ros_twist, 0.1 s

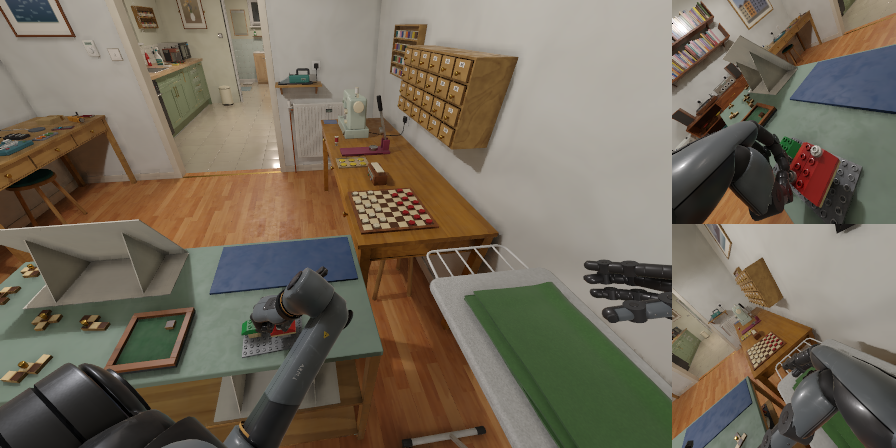R 506 -162 397, -2 88 -47, 96 -11 -25, 96, tips 17 -13 122, 29 106 123, 6 107 125, -18 107 121. L 375 356 83, 0 0 -100, 23 -97 0, 0, tips 17 -39 107, 24 -50 109, 6 -44 71, -13 -40 63. Camera 126 43 684, 69 39 -60, 49 -87 0

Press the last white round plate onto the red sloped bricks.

right_twist: {linear: {x: 0.000, y: 0.000, z: 0.000}, angular: {x: 0.00, y: 0.00, z: 0.00}}
right_gripper: {position: 0.096}
right_thumb: {thumb_x: 0.000, thumb_y: 0.000, thumb_z: 0.000}
right_index: {index_x: 0.000, index_y: 0.000, index_z: 0.000}
right_middle: {middle_x: 0.000, middle_y: 0.000, middle_z: 0.000}
right_ring: {ring_x: 0.000, ring_y: 0.000, ring_z: 0.000}
left_twist: {linear: {x: 0.001, y: 0.002, z: -0.018}, angular: {x: 0.00, y: 0.00, z: 0.00}}
left_gripper: {position: 0.000}
left_thumb: {thumb_x: 0.000, thumb_y: 0.000, thumb_z: 0.000}
left_index: {index_x: 0.000, index_y: 0.000, index_z: 0.000}
left_middle: {middle_x: 0.000, middle_y: 0.000, middle_z: 0.000}
left_ring: {ring_x: 0.000, ring_y: 0.000, ring_z: 0.000}
